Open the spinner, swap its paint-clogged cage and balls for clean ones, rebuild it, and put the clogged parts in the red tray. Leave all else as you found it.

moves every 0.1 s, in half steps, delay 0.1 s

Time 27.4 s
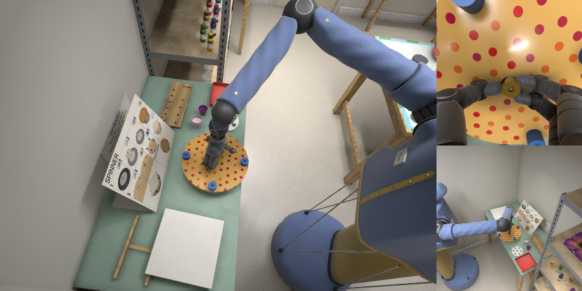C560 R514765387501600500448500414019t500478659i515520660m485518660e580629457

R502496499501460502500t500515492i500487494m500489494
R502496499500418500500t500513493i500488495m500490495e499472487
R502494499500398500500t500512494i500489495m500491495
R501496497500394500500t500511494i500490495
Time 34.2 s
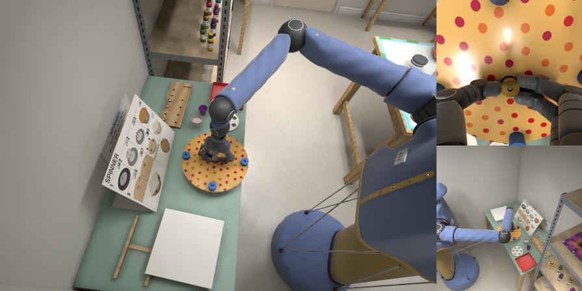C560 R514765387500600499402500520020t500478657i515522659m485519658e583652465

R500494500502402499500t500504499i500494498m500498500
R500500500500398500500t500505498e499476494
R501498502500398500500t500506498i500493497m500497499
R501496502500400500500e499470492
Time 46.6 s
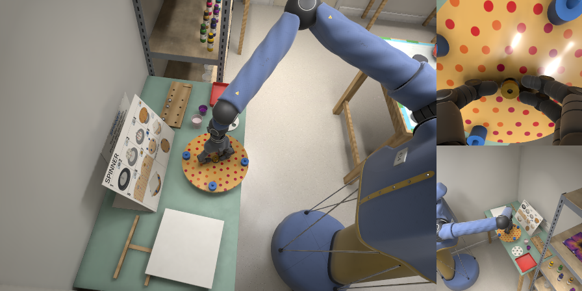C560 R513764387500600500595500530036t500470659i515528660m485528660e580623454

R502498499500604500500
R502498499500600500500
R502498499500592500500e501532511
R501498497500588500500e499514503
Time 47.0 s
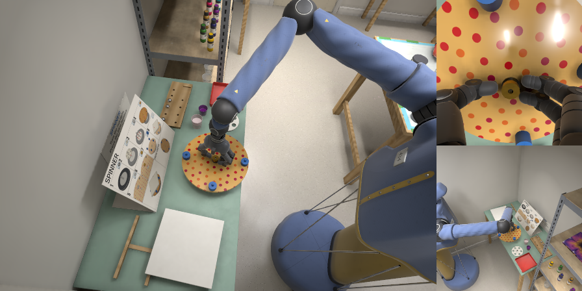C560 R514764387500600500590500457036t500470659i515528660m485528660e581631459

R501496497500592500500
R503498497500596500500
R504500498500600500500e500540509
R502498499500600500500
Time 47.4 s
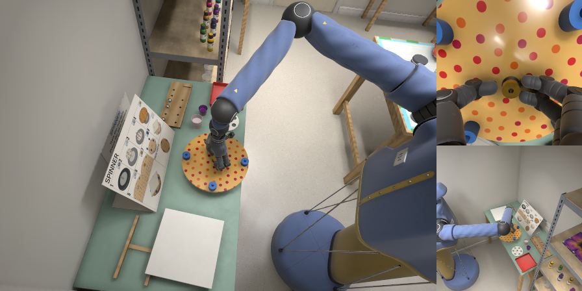C560 R514764387500600500544500410036t500470659i515528660m485528660e581636461

R502498499500600500500
R504498498500602500500e501534506
R503498497500602500500t500501500i500499500m500499500
R502496495500600500500t500501499
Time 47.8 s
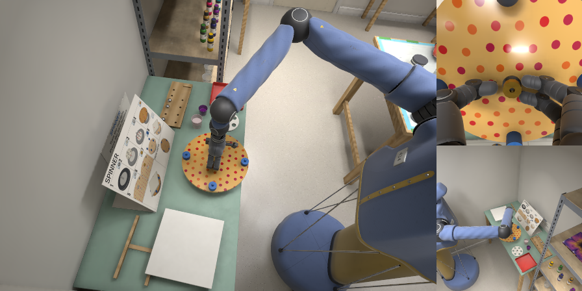C560 R514764387500600500472500404036t500470659i515528660m485528660e582642463

R503498497500600500500t500504498i500497499m500497499e503532507
R503498497500600500500t500501499i500499500m500499500
R503498497500600500500t500503499i500497499m500498499
R500496496500602500500t500503501i500496501m500496501e501530506
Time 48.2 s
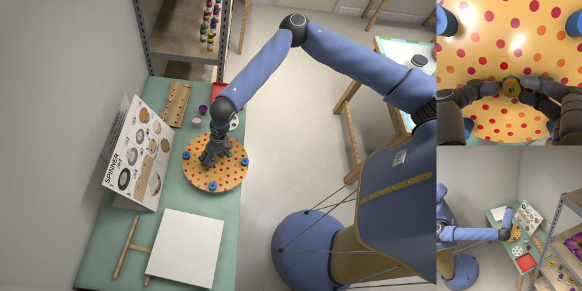C560 R514764387500600500415500447032t500472658i515527659m485526659e583649465

R503500497500602500500t500507501i500493501m500493501
R500498496500600500500t500501500i500499500m500499500
R503502497500580500500t500503498i500497498m500497498e501520502
R501496497500542500500t500504497i500497497m500497497
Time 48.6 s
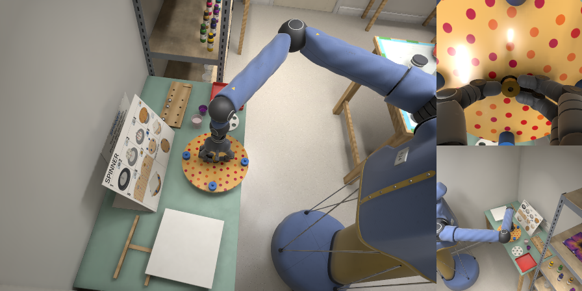C560 R514764387500600499401500517023t500476658i515522660m485522660e583655466

R501496497500508500500i500496498
R501496497500496500500t500506498i500495499m500496499
R501496497501476502500m500497500e494462492
R501496497503440501500i500494499m500497500
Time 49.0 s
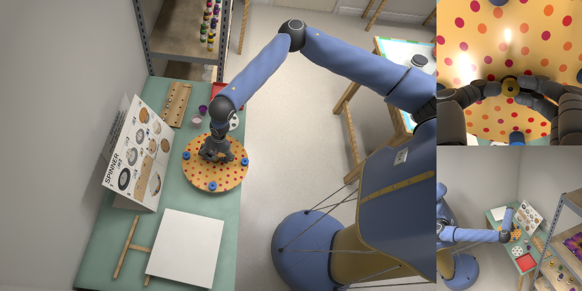C560 R514765387500600499403500524020t500478657i515522659m485518658e583655466

R499494498502412499500t500505498m500497500
R500500500499400498500t500507497i500494498e499476494
R500498500500398500500m500497500
R501498502500398500500m500497500
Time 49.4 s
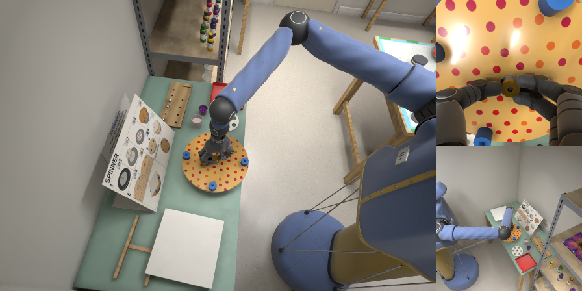C560 R514764387500600500407500463017t500479657i515520659m485517658e582646464

R500496500500400500500e495474489
R500498500502400499500m500496499
R500498500502398499500e496466486
R500498500500398500500
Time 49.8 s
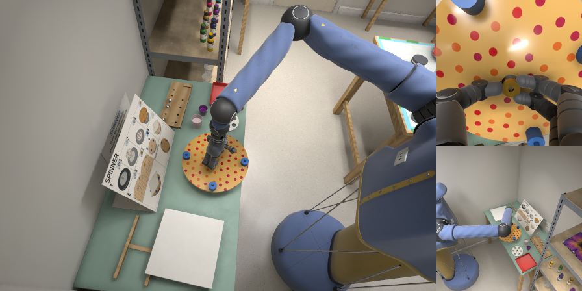C560 R514764387500600500456500410017t500479658i515520660m485518659e582640462

R502498499500404500500
R502498499502410499500
R502498499502412499500
R502498499502408499500
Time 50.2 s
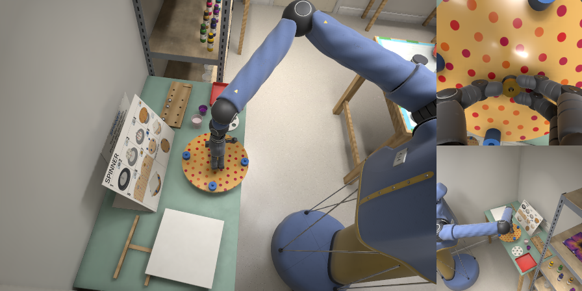C560 R513764387500600500523500403017t500480658i515520660m485518659e581633459

R502498499500402500500
R502498499500398500500
R503498501500396500500
R503498501502396499500e495464480
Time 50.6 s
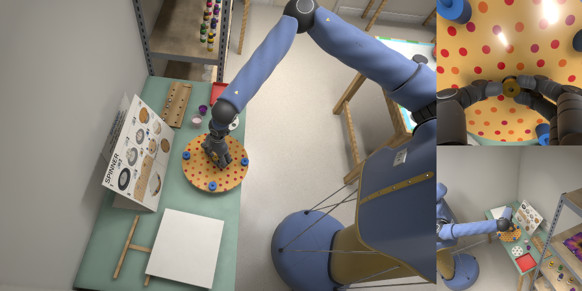C560 R513764387500600500581500442017t500479658i515520660m485518659e580628457

R503498501502396499500t500505498m500495498
R503498501500396500500
R503498501500394500500e499462478
R503498501501394502500
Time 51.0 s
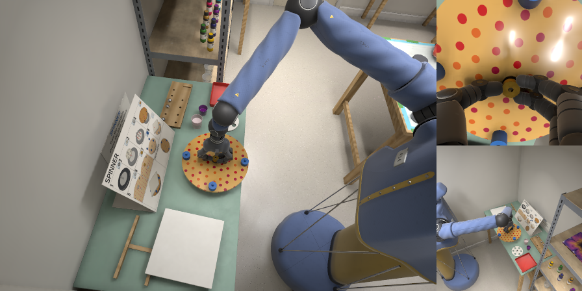C560 R513764386500600500599500514017t500479658i515519659m485518658e579620452

R501498502501394502500
R501496502500396500500e496464471
R501498502500396500500
R501498502500394500500
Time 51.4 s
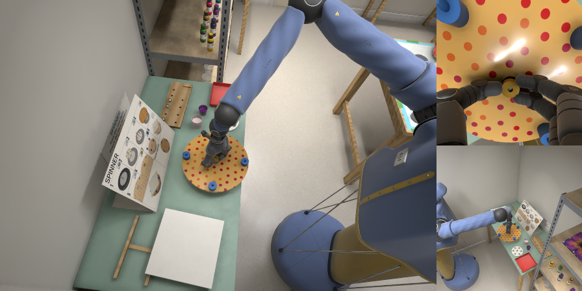C560 R514764386500600500554500584017t500478658i515519659m485517658e578609443

R501498502500394500500e496464462
R501496502500394500500t500507497i500497499m500496498
R501496502500394500500
R499496503500394500500
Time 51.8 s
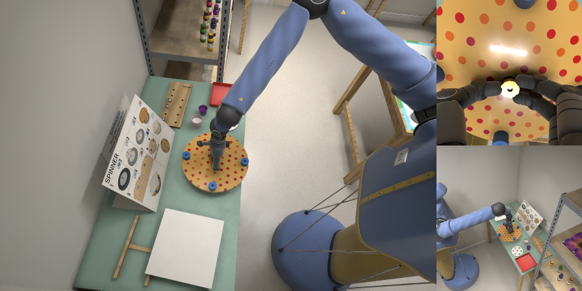C560 R514764386500600500490500599017t500478658i515519659m485516658e578603437

R499496503500392500500
R498496501500418500500e494476459
R498498501500462500500
hold
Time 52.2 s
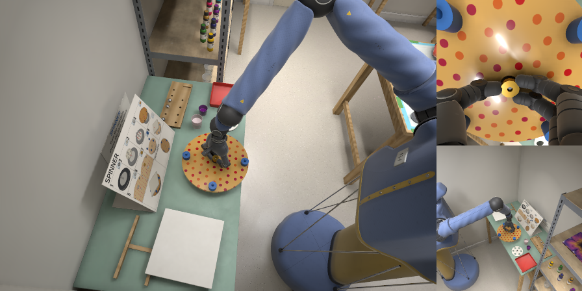C560 R514764386500600500432500573017t500478658i515519659m485516658e577596428

R498496501500500500500
Rt500507497i500497499
Rt500503499i500499500m500498499e497514508
R498498501500504500500t500499500i500501500m500501500e499518518
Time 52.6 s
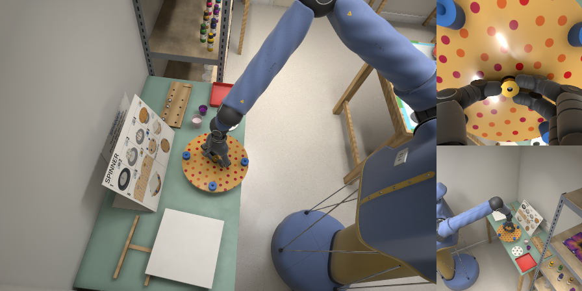C560 R514764386500600500430500572017t500478659i515519660m485516658e577595427

R498498501500506500500t500498500i500502500m500502500e499522522
R500498500500508500500t500501500i500500499m500500499e498524525
R499498498500532500500t500500499i500501500m500501500e499530531
R500500496500570500500t500499499i500503500m500503500e501552555
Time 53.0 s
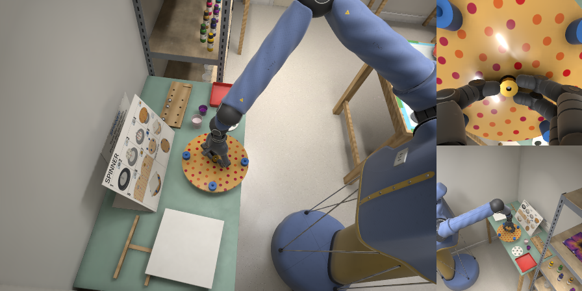C560 R514764387500600499434501575021t500475659i515520659m485517658e578597431

R498500496500598500500t500493499i500510500m500510501e502572572
R499498498500606500500t500492500m500510502
R499498498500606500500t500493500i500506500
R502498495500606500500t500499500m500504501
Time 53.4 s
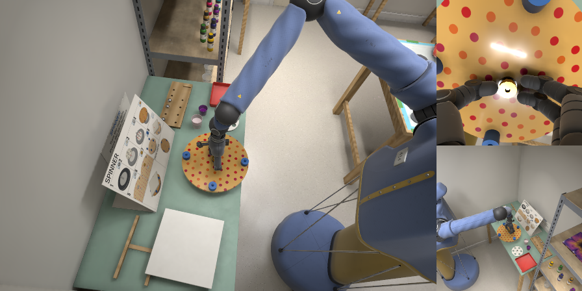C560 R514764387500600499496501600036t500469658i515528660m485526659e579608444

R500498496500606500500t500502500
R501498497502604499500
R500498500502604499500e498544521
R501498497500604500500
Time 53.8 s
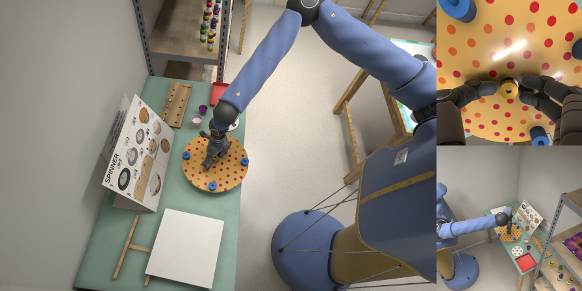C560 R514764387500600500567500575037t500470658i515529660m485528660e579618451

R501498497500606500500e501544522
R502500499500606500500
R499498498500606500500e501540517
R501498497500604500500
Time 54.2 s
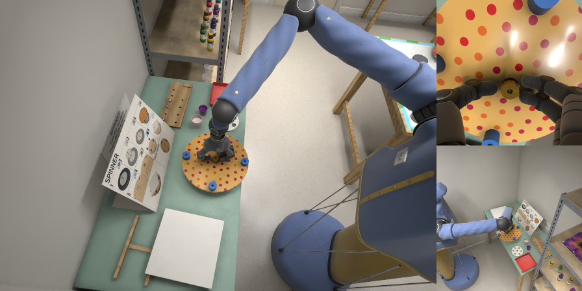C560 R513764387500600500600500507036t500470658i515529660m485528660e580626456

R502496499501598502500
R504500498500592500500e501520508
R502498499500588500500
R501496497502592499500
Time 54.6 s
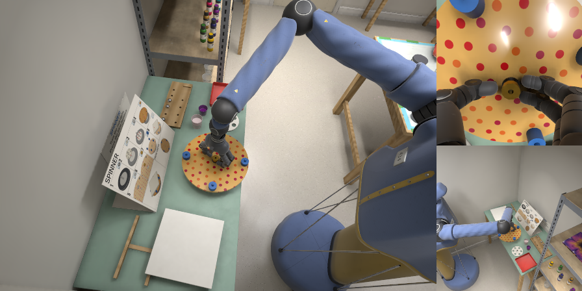C560 R513764387500600500576500434036t500470658i515529660m485528660e581633459

R502498499500596500500e500538509
R502500499500600500500
R502498499500600500500e503534512
R504498498500602500500
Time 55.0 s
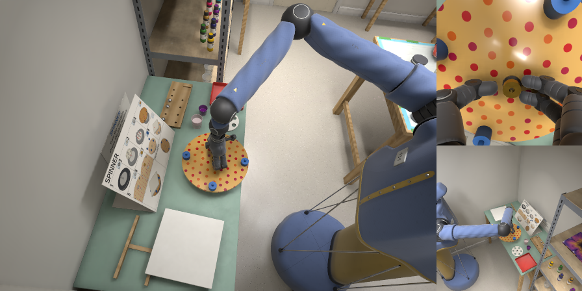C560 R514764387500600500523500403036t500470658i515529660m485528660e581638462

R503496497500600500500
R505498496500600500500t500503500i500498500m500498500e500534504
R503498497500602500500t500501500i500499500m500499500
R503498497500602500500t500503499i500498499m500498499
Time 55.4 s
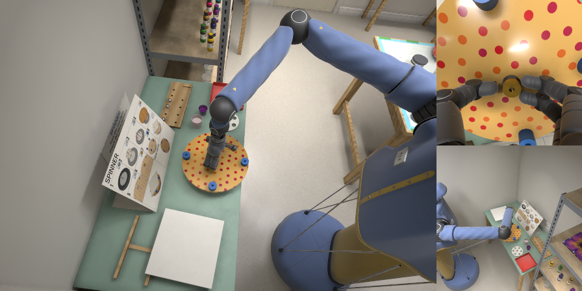C560 R514764387500600500452500412034t500471658i515528660m485528660e582645464

R503500497500600500500t500499500i500500501m500500501e502530505
R502498495500600500500t500501500i500499500m500499500
R503498497500600500500t500502501i500498501m500497501
R501496497500600500500t500511500i500489500m500489500
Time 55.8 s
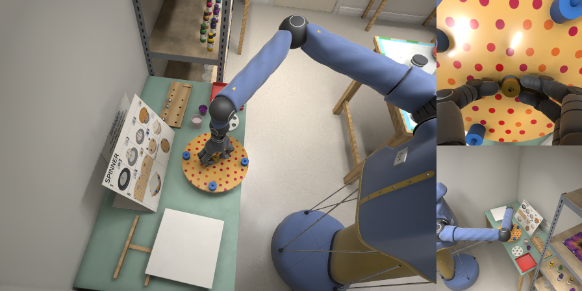C560 R514764387500600500406500467033t500472658i515527660m485527660e583651465

R501498497500600500500t500501500i500499500m500499500e499526503
R500498496500574500500t500502499i500498499m500498499
Rt500496500i500501500m500495500
Rt500500499i500497499m500497499
